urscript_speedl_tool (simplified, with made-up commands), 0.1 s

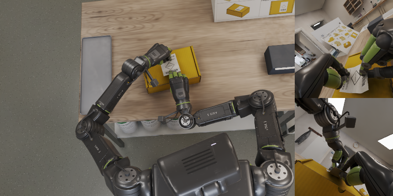R -18 1215 523, -18 47 86, -10 -88 46, 0, tips 17 43 123, 18 52 125, 6 45 63, -10 43 56, -22 42 51. L -30 1226 602, 30 91 28, -69 41 -60, 0, tips 15 -40 123, 24 -48 125, 6 -48 124, -10 -41 60, -22 -40 55. Base. Camera 2179, -9 94 32, 100 10 0

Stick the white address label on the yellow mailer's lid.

right: speedl(in_tool([0.015, -0.001, 0.003, 0.00, -0.21, 0.11]), a=5)
right: rq_move(255)
right: set_thumb([0.000, 0.000, 0.000])
right: set_index([0.000, 0.000, 0.000])
right: set_middle([0.000, 0.000, 0.000])
right: set_ring([0.000, 0.000, 0.000])
right: set_little([0.000, 0.000, 0.000])
left: speedl(in_tool([0.000, 0.000, 0.000, 0.00, 0.00, 0.00]), a=5)
left: rq_move(255)
left: set_thumb([0.000, 0.000, 0.000])
left: set_index([0.000, 0.000, 0.000])
left: set_middle([0.000, 0.000, 0.000])
left: set_ring([0.000, 0.000, 0.000])
left: set_little([0.000, 0.000, 0.000])
set_base([0.000, 0.000, 0.00])
